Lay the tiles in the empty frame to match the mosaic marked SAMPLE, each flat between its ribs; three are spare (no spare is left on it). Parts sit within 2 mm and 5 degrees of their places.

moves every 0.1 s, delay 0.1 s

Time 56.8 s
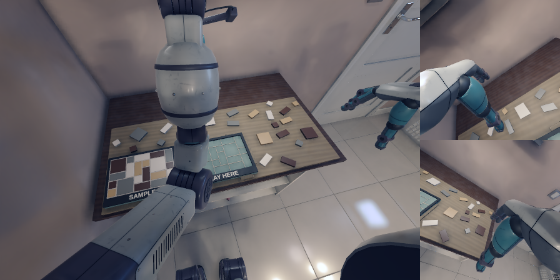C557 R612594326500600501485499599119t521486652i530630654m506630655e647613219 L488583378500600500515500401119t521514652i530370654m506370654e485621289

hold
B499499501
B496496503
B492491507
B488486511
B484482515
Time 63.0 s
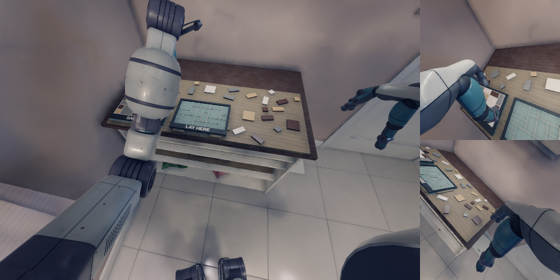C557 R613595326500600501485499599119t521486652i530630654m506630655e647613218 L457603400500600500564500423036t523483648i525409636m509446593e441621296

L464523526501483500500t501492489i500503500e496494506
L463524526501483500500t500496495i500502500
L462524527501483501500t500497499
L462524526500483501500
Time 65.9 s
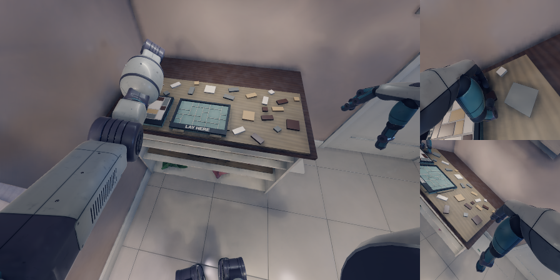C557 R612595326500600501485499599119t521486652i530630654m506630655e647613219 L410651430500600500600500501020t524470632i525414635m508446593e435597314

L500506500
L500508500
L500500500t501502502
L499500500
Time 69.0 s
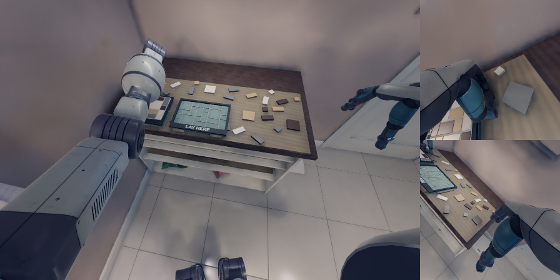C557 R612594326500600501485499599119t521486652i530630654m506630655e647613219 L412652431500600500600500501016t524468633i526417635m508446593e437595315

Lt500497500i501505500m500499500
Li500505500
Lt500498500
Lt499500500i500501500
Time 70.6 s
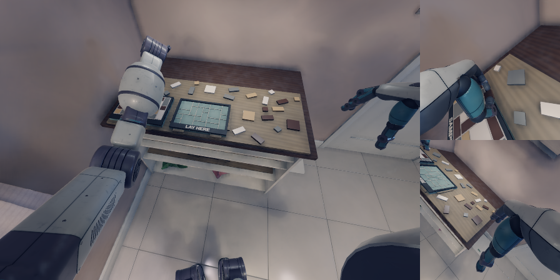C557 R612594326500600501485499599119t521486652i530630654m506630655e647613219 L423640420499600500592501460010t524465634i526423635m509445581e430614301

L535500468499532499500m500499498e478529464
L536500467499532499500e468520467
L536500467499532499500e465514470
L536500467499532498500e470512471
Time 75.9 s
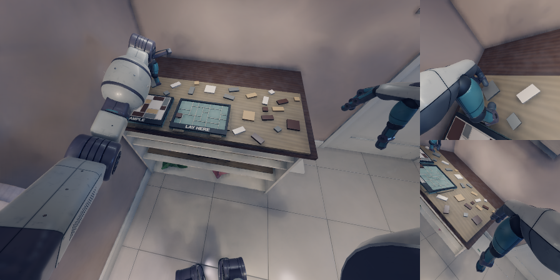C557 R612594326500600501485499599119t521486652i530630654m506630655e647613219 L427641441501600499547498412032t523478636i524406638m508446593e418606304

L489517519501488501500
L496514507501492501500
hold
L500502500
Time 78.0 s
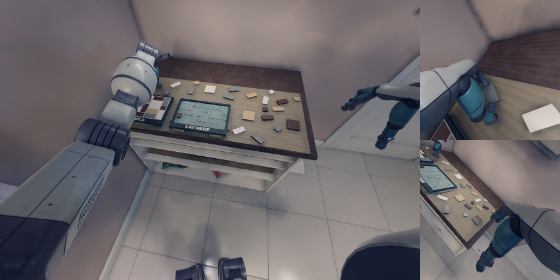C557 R612594326500600501485499599119t521486652i530630654m506630655e647613219 L422652448500600500560500420031t523477636i524406638m508445593e426598312

Lm500500496
Lm500500496
hold
hold
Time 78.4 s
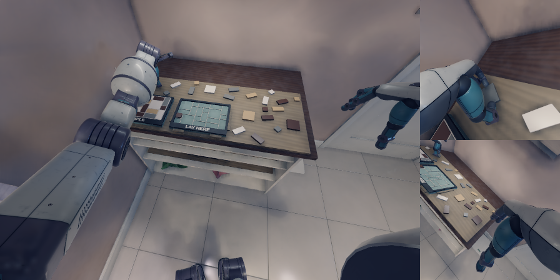C557 R612594326500600501485499599119t521486652i530630654m506630655e647613219 L422652448500600500560500420030t524477636i524407638m509445587e426598312

L500500500
hold
L499499500
hold
L500499500
Li500503499m500500499
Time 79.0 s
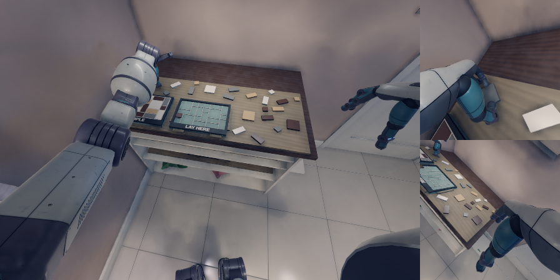C557 R612594326500600501485499599119t521486652i530630654m506630655e647613219 L422651448500600500560500420030t524476636i524407638m509445586e426598312

Lt500496499i500504499m500500498
L500498500t500495499m500500497
L500492500i501505499
L501484499500501500500t500494498m500499497
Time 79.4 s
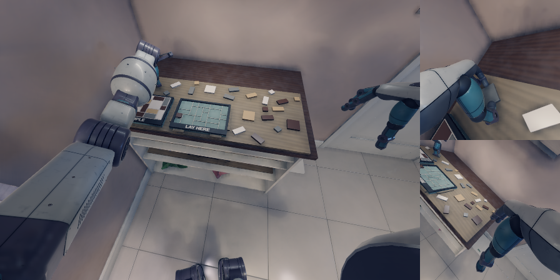C557 R612594326500600501485499599119t521486652i530630654m506630655e647613218 L422651448500600500560500420029t524476636i524407638m509445583e426598312

L508475490500504500500t500493498i501506498m500499497
L516472478500508500500
L525479465500512500500e480531473
L530489458500514500500e480535468
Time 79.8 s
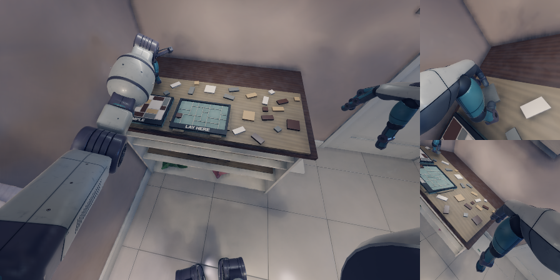C557 R612594326500600501485499599119t521486652i530630654m506630655e647613218 L426641443500600500554501416030t524476635i524407638m509444580e423602308

L534498454499514500500m500500499e484535467
L535501453499514499500e487533468
L535501453499515499500
L535500453498515499500
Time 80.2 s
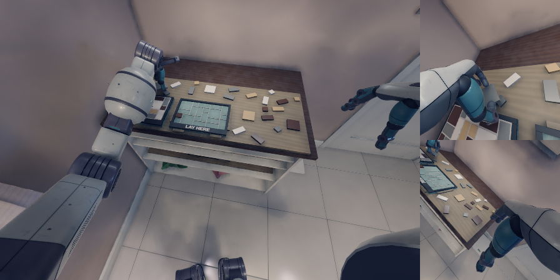C557 R612594326500600501485499599119t521486652i530630654m506630655e647613218 L440640425500600501537501407030t524476636i524407638m509444579e416616295

L535501453498515500500
L535500453499515500500
L535502452499515499500
L535501453499515499500e491515475
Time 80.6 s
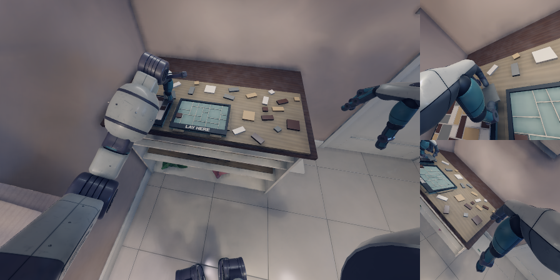C557 R612594326500600501485499599119t521486652i530630654m506630655e647613218 L453640406499600501517501401030t524476636i524407638m509444579e412625283

L535501453498515499500e491512478
L534501454498515500500
L533503455498515500500
L531505459499514500500
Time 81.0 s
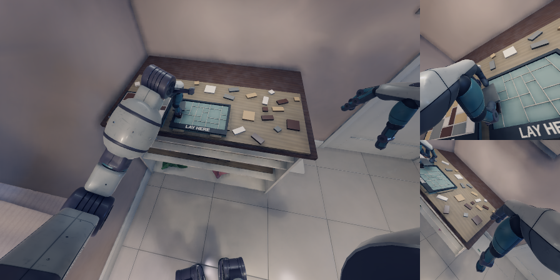C557 R612594326500600501485499599119t521486652i530630654m506630655e647613219 L467640387499600501497501400030t524476636i524407638m509444579e408631274

L522509471499512499500
L513510484499509499500
L505508494
L502504498
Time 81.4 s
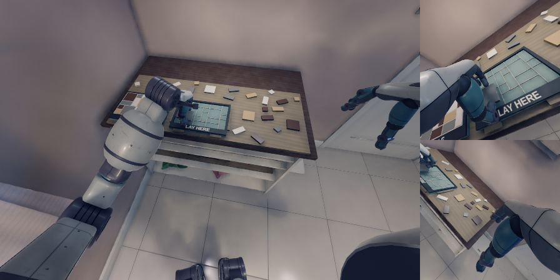C557 R612594326500600501485499599119t521486652i530630654m506630655e647613219 L475643377500600500482500402030t524476636i524407638m509444579e407635267

hold
hold
hold
L500503500
L500507500
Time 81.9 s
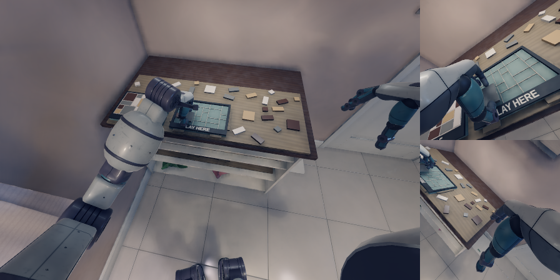C557 R612594326500600501485499599119t521486652i530630654m506630655e647613219 L475644376500600500482500402030t524476636i524407638m509444579e407635267

L500511500
L500512500t500495499i500505499
Lt500498500i500502500
Lt500500501i500500501
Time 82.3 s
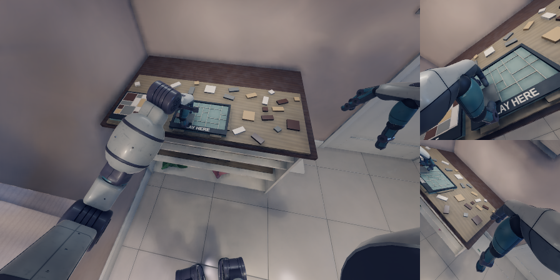C557 R612594326500600501485499599119t521486652i530630654m506630655e647613218 L475647377500600500481500402030t524476636i524407638m509444579e407636265

Lt500501502i500499502
L500500500t499501502
L500499500t500501501
L500498500t499500501
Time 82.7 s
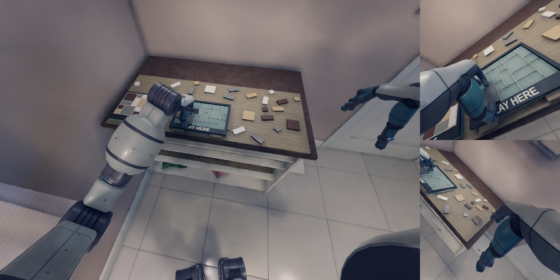C557 R612594326500600501485499599119t521486652i530630654m506630655e647613219 L475648376500600500482500402031t524477637i524406639m509444579e407636265

L500495500t500501501m500500501
L500492500i500499500m500501506
Lt500501500m500502509
Lt500501500m500502509
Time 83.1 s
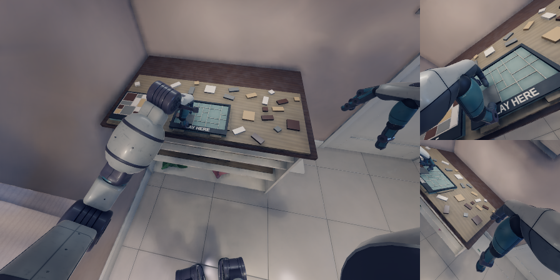C557 R612594326500600501485499599119t521486652i530630654m506630655e647613219 L475646376500600500482500402032t523478638i524406640m509445581e407636266

L500500500m500500507
Lm500499505
hold
Rm500499500
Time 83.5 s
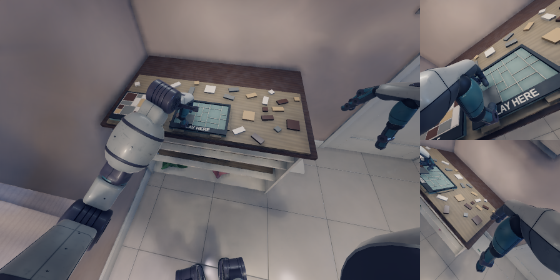C557 R612594326500600501485499599119t521486652i530630654m506630655e647613219 L475645376500600500482500402032t523478638i524405640m509446591e407636266

Ri497500500m500482500 Lm500500501
Ri494500500m500450485
Ri493500499m502433457
Ri494500499m503445442
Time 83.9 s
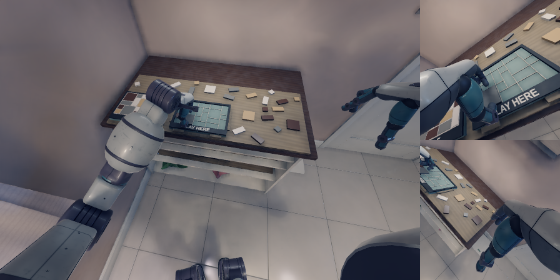C557 R612594326500600501485499599113t521486652i527629654m506609653e647613219 L475645376500600500482500402033t523478638i524405640m509446593e407636266

Rm503473454
hold
Rm500498493
hold
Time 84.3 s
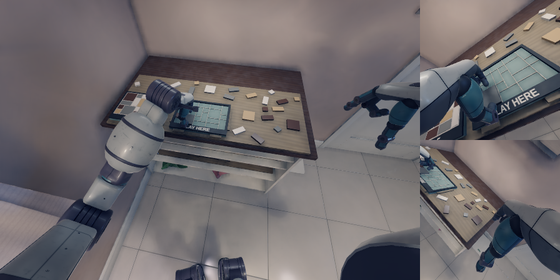C557 R612594326500600501485499599085t521486652i521629653m509555595e647613219 L475645376500600500482500402033t523478638i524405640m509446593e407636266

Rm500500499
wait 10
R500502505t500503501i500490502 L500493500
R500505512500501500500t500506501i500487502 L500485500500499500500
R501509524500502500500t500509501i500485501 L499470502500498500500
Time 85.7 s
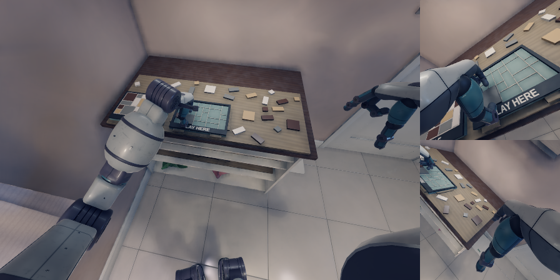C557 R612595327500600501485499599081t521487652i521624654m509554593e647613219 L475644376500600500482500402033t523478638i524405640m509446593e407636266

R501513533500503500500t500511500i500488500 L498460505500496500500
R501516540500503500500t500511500i500489500 L496451511500495500500e502482529
R501517543500503500500t500511500i500489496 L493450515500494500500
R501517544501503499500t500511500i501489490 L490450519500493500500
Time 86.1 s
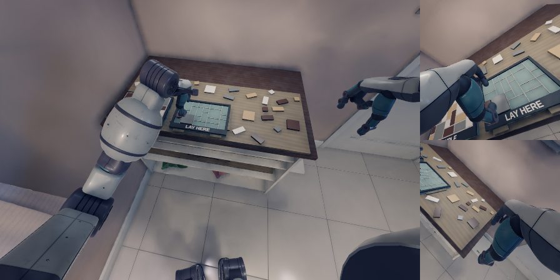C557 R613600340500600500489500599060t522501653i521608654m509554593e650609225 L474628379500600500487500401033t523478638i524405640m509446593e408631273

R500517544501503499500t500510499i502490485 L489452522499493500500
R500517544501503500500t500510494i503491485 L488452524499494500500
R501517544501503500500t501511486i502491490 L487452525500494500500
R501517544501503500500t502512481i501496495 L488453524500493500500
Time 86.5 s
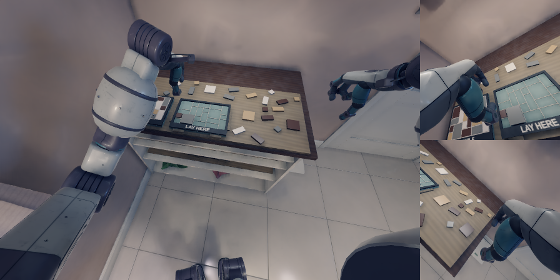C557 R613607358500600499493501600039t522514650i524593638m509554593e653604237 L469608388500600499496499400033t523478638i524405640m509446593e410622287

R501517544501503500500t502509486i501497499e496498530 L488452523500493500500
R501517544502503500500t501506492i500497500 L488452524500493501500e501464531
R501517544502503500500t500503498 L488453524501494501500e490456529
R501516544502503500500i500498500 L489454523501493500500e489456527
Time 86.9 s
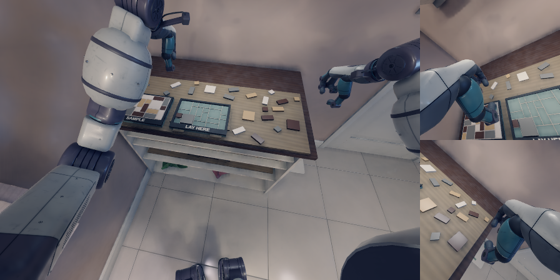C557 R614614375500600499497501600025t524525633i525588635m509554593e652602249 L464589398500600499506499400033t523478638i524405640m509446593e412609300

R500516544501503500500t500502500 L489457521501494500500
R500518544501503500500t500503500 L491469516500495500500
R501517544501503500500t500502500i500498500 L495480511500496500500
R501518544t501504499i501496499m500500497 L498491505
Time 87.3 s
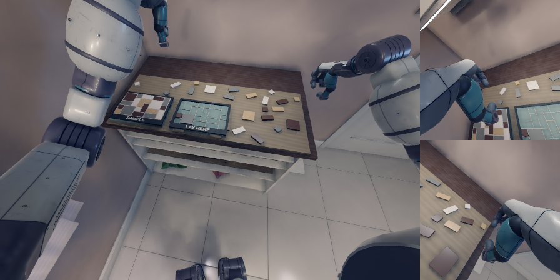C557 R614621393500600499501501600022t524528633i525587635m509554593e647603262 L460574405500600499514499401033t523478638i524405640m509446593e411594309

R500519542502503500500t501500500i500499500m499500500
R500525539502503500500t500501500i500501500m500500501
R500530533501503499500
R500535525501503499500
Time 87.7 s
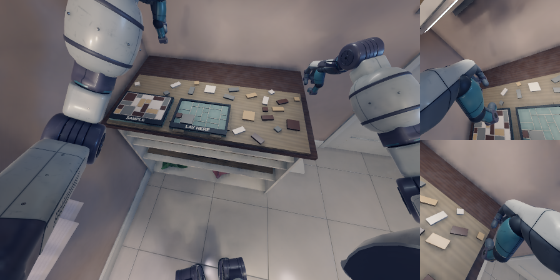C557 R615629409499600499505501600020t524530633i525586635m508554593e639606275 L460572406500600499515500401033t523478638i524405640m509446593e411592311

R499537515
R500531507502502500500
R500521502501502500500
R500509500
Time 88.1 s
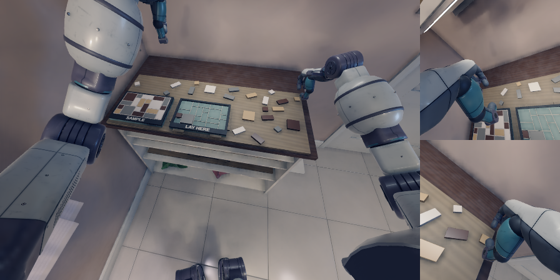C557 R615642415500600500508500600020t524530633i525586635m509554593e633611278 L460572406500600500515500401033t523478638i524405640m509446593e411592310

R499503500
hold
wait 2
R498505498
R497510497
